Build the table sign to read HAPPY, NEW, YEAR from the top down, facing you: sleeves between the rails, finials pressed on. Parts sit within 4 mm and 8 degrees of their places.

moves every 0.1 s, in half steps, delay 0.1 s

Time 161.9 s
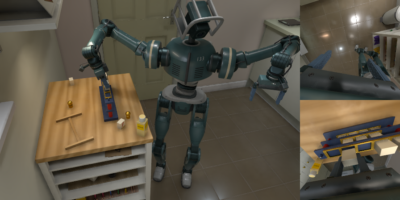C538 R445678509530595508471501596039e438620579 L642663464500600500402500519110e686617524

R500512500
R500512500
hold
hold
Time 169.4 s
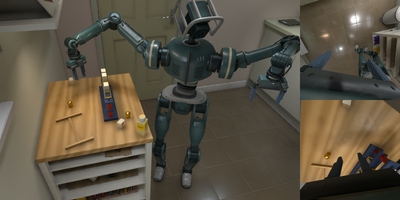C538 R393689546507600494565500576046e447615592 L642663464500600500402500519110e686617524

R422542581508548509500e480524492
R422542581509548506500e473532487
R429540575509536504500
R443538560505518503500
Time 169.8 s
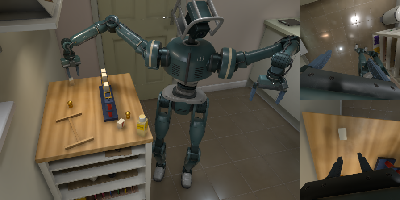C538 R378697562501600498586500551046e444619591 L642663464500600500402500519110e686617524

R461534540
R479526518
R493516505500500500500
hold
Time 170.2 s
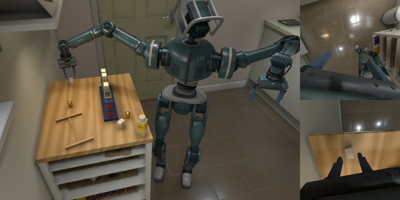C538 R369704572500600500590500544046e439626588 L642663464500600500402500519110e686617524

hold
R500500498
hold
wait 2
R500516500500498500493
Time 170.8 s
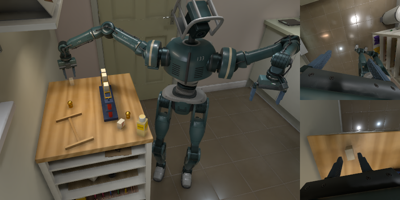C538 R369705572500600500590500544046e439627588 L642663464500600500402500519110e686617524

R500532500
R500538500
R500536500
R500528500
